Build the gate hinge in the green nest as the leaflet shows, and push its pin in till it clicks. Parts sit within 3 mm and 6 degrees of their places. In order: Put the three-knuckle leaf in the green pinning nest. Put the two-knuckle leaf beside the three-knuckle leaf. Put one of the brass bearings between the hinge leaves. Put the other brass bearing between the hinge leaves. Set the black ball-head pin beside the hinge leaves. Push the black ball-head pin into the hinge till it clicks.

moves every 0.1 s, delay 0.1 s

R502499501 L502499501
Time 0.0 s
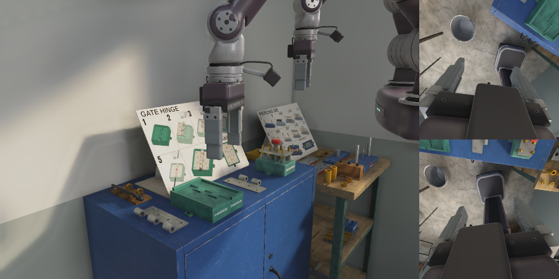C515 R570523476501600500541500591094e624422482 L508544390500600500540500591094e559439394

B500503497
B499509489
B497519477
L500499497 B496529466
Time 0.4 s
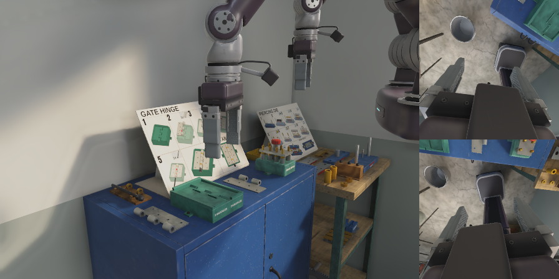C515 R570523477501600500543500590094e624422481 L507544392500600500542500591094e558439394

R500499495 B495538455
B495545446
B494552438
B494558432
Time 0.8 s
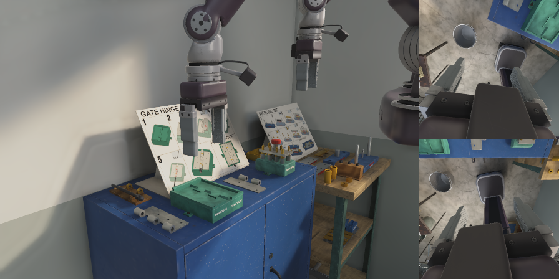C515 R572523470501600500555500584094e625422469 L497544395500600500554500584094e549439391

B494563426
B494565422
B494566421
B494566422
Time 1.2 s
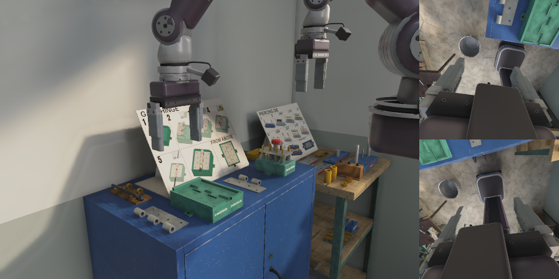C515 R571523461501600500572500570094e623422449 L482544404500600500571500570094e532439389

B494565423
B495562427
B495557432
L502499502 B495551439
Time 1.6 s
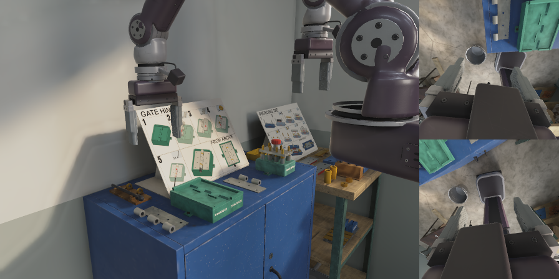C515 R568523451501600500585499552094e617422428 L469544415500600500585500553094e515439390

B495543448
B496536458
B496527468
B497517479
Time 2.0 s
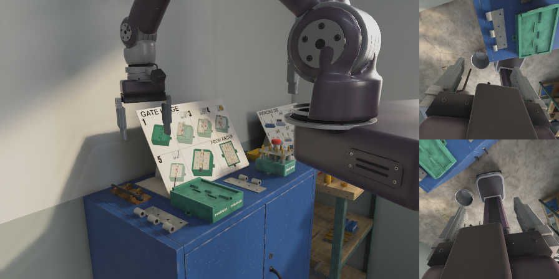C515 R566523446501600499592499539094e610422415 L462544425500600500592500540094e503439394

B499507491
hold
hold
hold
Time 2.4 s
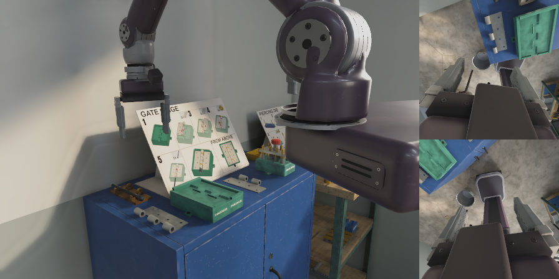C515 R566523446501600499593499537094e608422412 L461544427500600500593500538094e501439395

hold
hold
R509499498 L501509500500500500460
R521499498 L503519502500498500460
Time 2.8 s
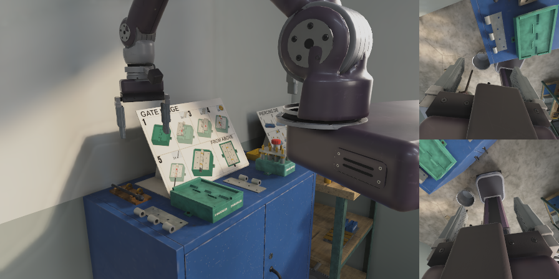C515 R566523446501600499593499537094e608422412 L461544427500600500593500538093e500439395

R534500498 L505532503500494500460
R542500498 L505541504500489501480
R548499497501500500500 L504549504500483501500
R551499496 L503551504500478500500
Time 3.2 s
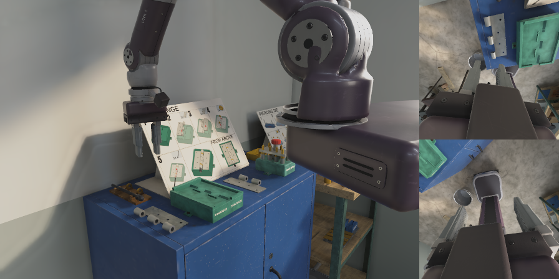C515 R580523445500600499593500537094e615420409 L462559429500600500588500548034e496447399

R548499496 L504551503501477500500
R541499497 L504549502501480501500
R531500498500499499500 L503542501501487501500
R522500498 L502534501500493500500
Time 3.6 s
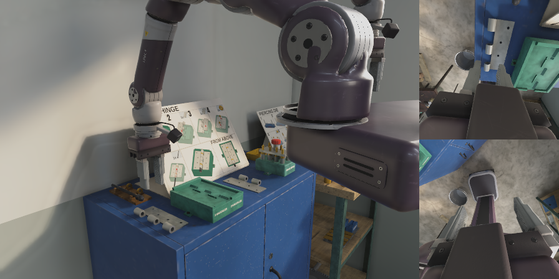C515 R598523445499600500593501537094e625417403 L463580430500600500570500572034e490462406

R512499499 L501525501
R505499499 L501518500501499501500
L501509499501499501500
L500502499
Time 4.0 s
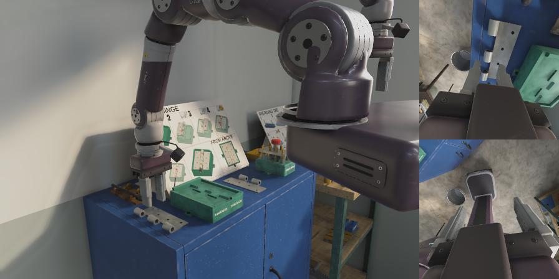C515 R602523445500600500593500538094e627417401 L463591431500600500567500574034e488472409

hold
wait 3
R502499499 L502498499
hold
hold
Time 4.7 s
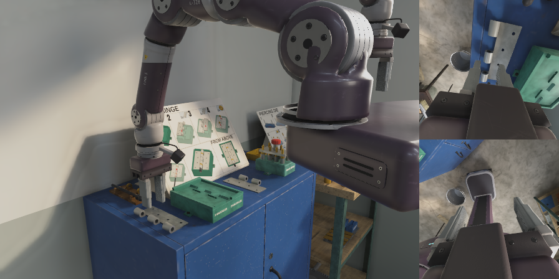C515 R602523445500600500593500538094e627417401 L463591431500600500566500575034e487472409

hold
hold
L500508499
L498518500
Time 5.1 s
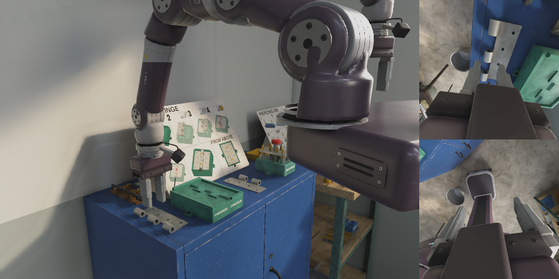C515 R602523445500600500593500538094e627417401 L463591431500600500566500575034e488472409

L498523500
L498522500
L499518499
L500513499
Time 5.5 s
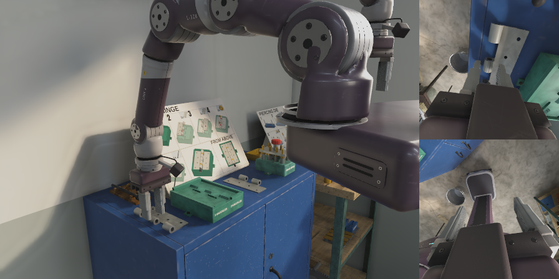C515 R602523445500600500593500538094e627417401 L462601431500600500566500575034e486480410

L501507499
hold
hold
hold
L501498499500501500466
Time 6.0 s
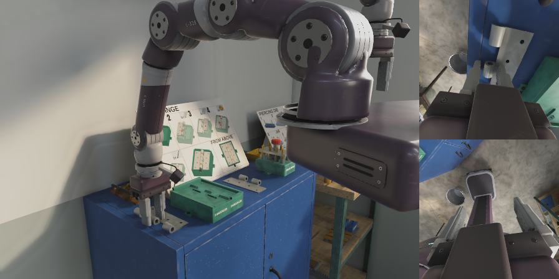C515 R602523445500600500593500538094e627417401 L462604431500600500566500575034e485484410

hold
L501499499500500500500
hold
L501492500
L501481500500501500500
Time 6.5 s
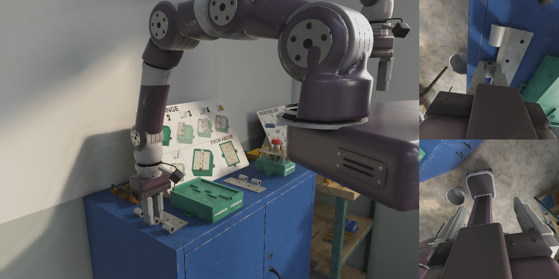C515 R602523445500600500593500538094e627417401 L462603431500600500567500574020e485484410

R502499499 L502467501500508500500
L505455501500519500500
L507454502500529500500
L509464502500536500500
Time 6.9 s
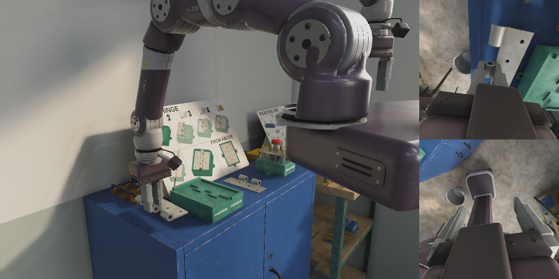C515 R602523445500600500593500538094e627417401 L462592431500600500576500565020e487473409

L510476503500539500500
L511482504500540500500
L512486505500541499500
L513489506500541499500
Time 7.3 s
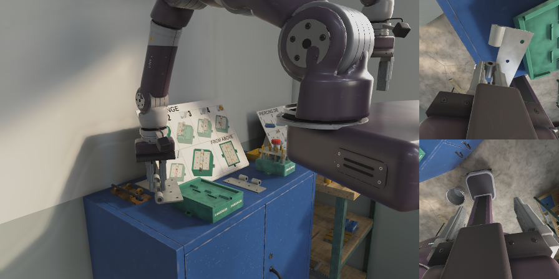C515 R602523445500600500593500538094e627417401 L466581432499600500599501516020e492464408

L514492508500540500500
L516494508501540500500
L517496510501540500500
L518498511500540499500
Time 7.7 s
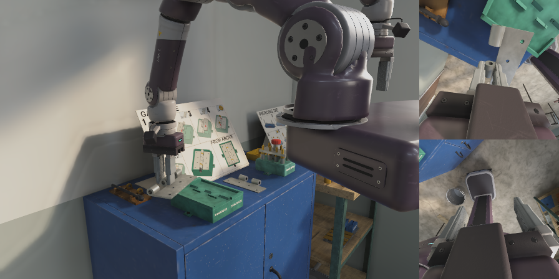C515 R602523445500600500593500538094e627417401 L471578436500600500591500457020e496461410

L519500512500540499500
L519500512500540499500
L519499512500540500500
L519499512500541500500
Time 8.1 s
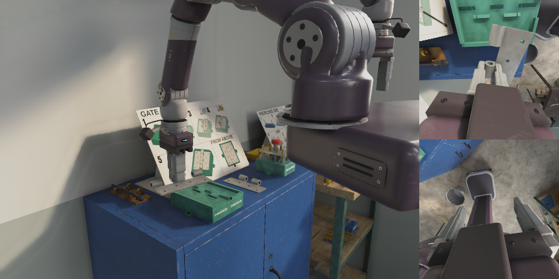C515 R602523445500600500593500538094e627417401 L478578441500600500551500414020e500461414

L519499512501541500500
L519500512500540499500
L519500512500540499500
L519502512500540500500
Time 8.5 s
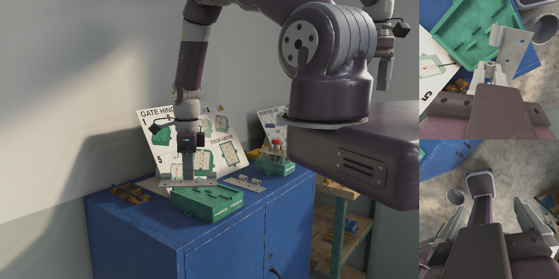C515 R602523445500600500593500538094e627417401 L486579447500600500494500400020e505462418

L517505511501537500500
L515508509500531500500
L511511507500523500500
L507515503500514500500
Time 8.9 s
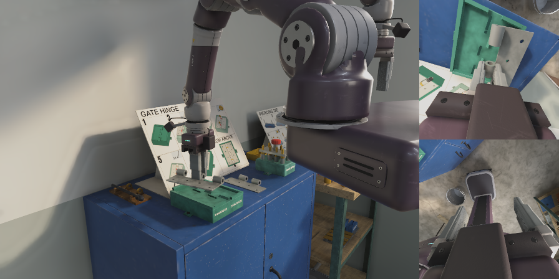C515 R602523445500600500593500538094e627417401 L493582453500600500444500417020e509465422

L504513501500506500500
hold
L500499499
hold
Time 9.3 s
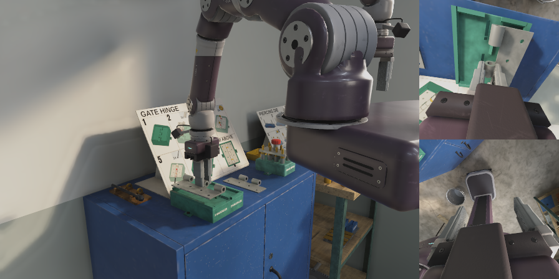C515 R602523445500600500593500538094e627417401 L494587454500600500434500425020e510469424

hold
hold
L504502501500501501500
L508507503
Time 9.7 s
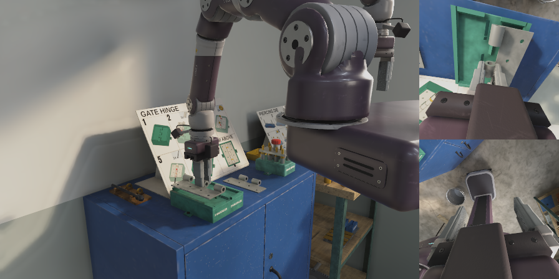C515 R602523445500600500593500538094e627417401 L494587454500600500434500425020e510469424

L507509502
L504508501
L501507499501500501500
L500506499
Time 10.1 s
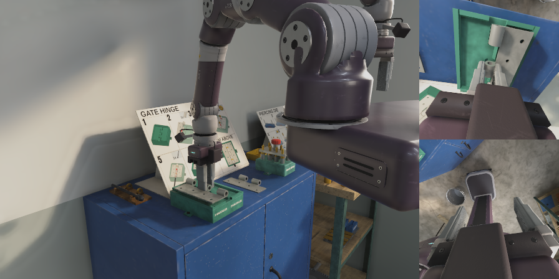C515 R602523445500600500593500538094e627417401 L496591455500600500433500426020e511473426

L500503499
hold
hold
hold
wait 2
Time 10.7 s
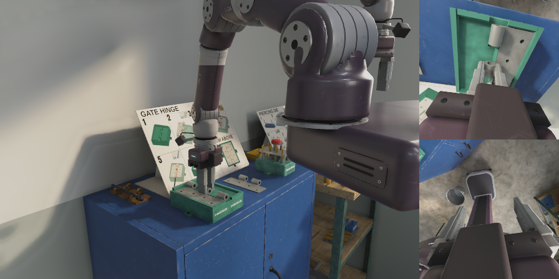C515 R602523445500600500593500538094e627417401 L496593455499600501433500426020e511474426

hold
L501499499500500500510
L501499499500500500507
hold
hold
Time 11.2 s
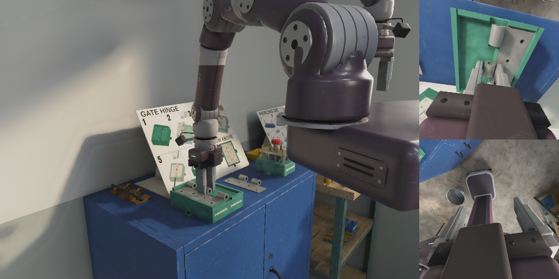C515 R602523445500600500593500538094e627417401 L497593455499600501433500426027e511474426

hold
L500498499
L500494499
L501484499
L507476503501500499503
L520472513502500498500
